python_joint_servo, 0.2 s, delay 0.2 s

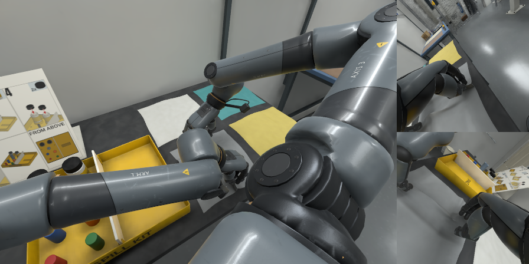R joints 47 117 -70 117 147 -50 -87, 391 -405 38, 2 -1 -100, 30 95 0, 31, tips 17 23 124, 26 71 125, 6 71 126, -15 71 122. L joints 94 -4 -89 96 75 -38 18, 224 -343 32, 0 0 -100, 29 96 0, 0, tips 18 -54 120, 25 -67 124, 6 -54 124, -14 -58 121. Torso joints 616. Base. Head -49 45. Camera 104 -62 524, 47 -53 -70, -75 -66 0
right.servo_j([0.827, 2.036, -1.230, 2.036, 2.558, -0.875, -1.510])
right.gripper.move(0.031)
right.move_thumb(0.017, 0.023, 0.124)
right.move_index(0.026, 0.071, 0.125)
right.move_middle(0.006, 0.071, 0.126)
right.move_ring(-0.015, 0.071, 0.122)
left.servo_j([1.647, -0.063, -1.552, 1.682, 1.311, -0.659, 0.311])
left.gripper.move(0.000)
left.move_thumb(0.018, -0.054, 0.120)
left.move_index(0.025, -0.067, 0.124)
left.move_middle(0.006, -0.054, 0.124)
left.move_ring(-0.014, -0.058, 0.121)
torso.move(0.616)
base.move(0.000, 0.000, 0.000)
head.move(-0.851, 0.781)

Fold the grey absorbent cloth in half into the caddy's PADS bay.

right.servo_j([0.826, 2.044, -1.234, 2.028, 2.568, -0.885, -1.526])
right.gripper.move(0.047)
right.move_thumb(0.017, 0.015, 0.124)
right.move_index(0.026, 0.077, 0.125)
right.move_middle(0.006, 0.079, 0.125)
right.move_ring(-0.015, 0.079, 0.121)
left.servo_j([1.640, -0.069, -1.560, 1.673, 1.305, -0.653, 0.309])
left.move_thumb(0.020, -0.069, 0.112)
left.move_index(0.024, -0.056, 0.121)
left.move_middle(0.006, -0.049, 0.121)
head.move(-0.850, 0.781)
